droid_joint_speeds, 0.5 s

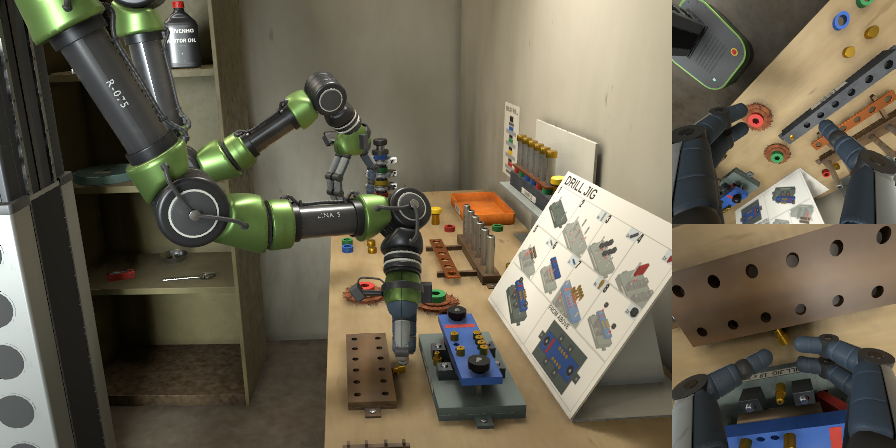R joints -19 17 70 -36 -104 -65, 529 -137 26, 1 0 -100, 17 99 0, 21, tips 0 -20 129, 12 18 131, -12 19 130. L joints 5 -1 122 -21 -86 -151, 482 297 201, 0 0 -100, 77 64 0, 78, tips 0 48 146, 12 -47 147, -12 -47 147. Torso joints 766. Base. Camera 410 -1038 531, 2 96 -29, 100 -3 -4

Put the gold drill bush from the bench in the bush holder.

[0.00, 0.02, -0.15, 0.02, 0.10, 0.07, 0.83, 0.000, 0.000, 0.000, 0.000, 0.000, 0.000, 0.000, 0.000, 0.000, 0.00, 0.00, 0.00, 0.00, 0.00, 0.00, 0.38, 0.000, 0.000, 0.000, 0.000, 0.000, 0.000, 0.000, 0.000, 0.000, 0.000, 0.000, 0.000, 0.000]
